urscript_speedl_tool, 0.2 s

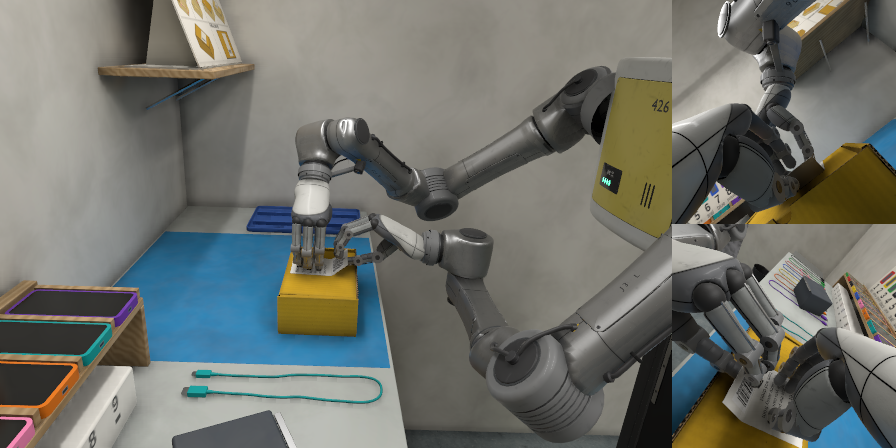R -26 378 842, -1 100 0, -11 0 -99, 26, tips 15 30 134, 25 72 135, 6 72 135, -11 73 131. L 28 367 840, -83 56 2, 56 82 -10, 10, tips 16 -37 134, 24 -63 135, 6 -63 134, -12 -62 130. Base. Camera 1316, 1 34 94, 100 -3 0

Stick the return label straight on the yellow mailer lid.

speedl(in_tool([0.000, 0.000, 0.000, 0.00, 0.00, 0.00]), a=5) # right
rq_move(183) # right
set_thumb([0.000, -0.005, 0.001]) # right
set_index([0.000, 0.000, 0.000]) # right
set_middle([0.000, 0.000, 0.000]) # right
set_ring([0.000, 0.000, 0.000]) # right
speedl(in_tool([0.001, 0.003, -0.008, 0.00, 0.00, 0.00]), a=5) # left
rq_move(222) # left
set_thumb([0.000, 0.000, 0.000]) # left
set_index([0.000, 0.000, 0.000]) # left
set_middle([0.000, 0.000, 0.000]) # left
set_ring([0.000, -0.005, 0.002]) # left
set_base([0.000, 0.000, 0.00])
